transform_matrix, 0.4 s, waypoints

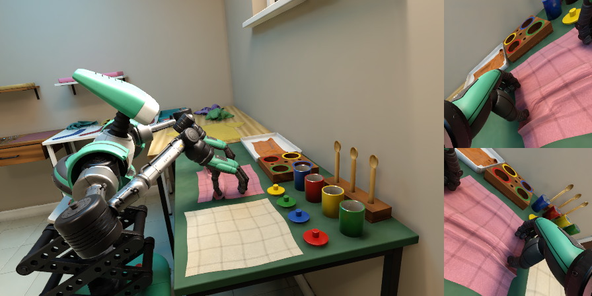R 515 -263 797, 6 1 -100, 100 -4 6, 51, tips 15 11 124, 21 77 125, 4 78 125, -12 78 122, -27 79 110. L 525 -67 797, 7 0 -100, -100 4 -7, 56, tips 15 -8 124, 21 -79 125, 4 -79 125, -13 -80 122, -27 -82 109. Base. Camera 376 -1005 1189, 16 94 -31, 97 -20 -11
right matrix: 0.039 0.998 0.057 0.515 0.999 -0.039 0.007 -0.263 0.010 0.057 -0.998 0.797; gripper: 0.051; thumb: 0.015 0.011 0.124; index: 0.021 0.077 0.125; middle: 0.004 0.078 0.125; ring: -0.012 0.078 0.122; little: -0.027 0.079 0.110
left matrix: -0.045 -0.996 0.071 0.525 -0.999 0.045 -0.004 -0.067 0.001 -0.071 -0.997 0.797; gripper: 0.056; thumb: 0.015 -0.008 0.124; index: 0.021 -0.079 0.125; middle: 0.004 -0.079 0.125; ring: -0.013 -0.080 0.122; little: -0.027 -0.082 0.109
base: 0.000 0.000 0.000

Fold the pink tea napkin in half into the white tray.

right matrix: 0.038 0.998 0.058 0.512 0.999 -0.038 0.007 -0.264 0.009 0.058 -0.998 0.793; gripper: 0.057; thumb: 0.014 0.006 0.125; little: -0.027 0.080 0.109
left matrix: -0.047 -0.996 0.073 0.523 -0.999 0.047 -0.001 -0.068 -0.002 -0.073 -0.997 0.793; gripper: 0.059; thumb: 0.016 -0.005 0.124
